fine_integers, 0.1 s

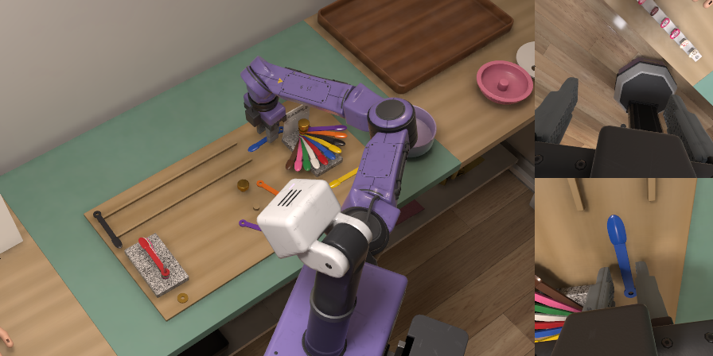R 387 -656 37, -6 -12 -99, 89 -46 0, 26. L 520 266 326, 0 0 -100, 0 -100 0, 94. Base. Camera -48 624 1655, 19 -57 -80, -93 -37 4
38656,-65619,3737,26165,15908,-1784,2598,52017,26570,32562,-31413,-3,-3,9400,0,0,0

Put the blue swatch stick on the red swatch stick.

38791,-65548,3149,26157,15921,-1787,2597,52026,26603,32550,-31417,0,-2,9400,2,-1,-5
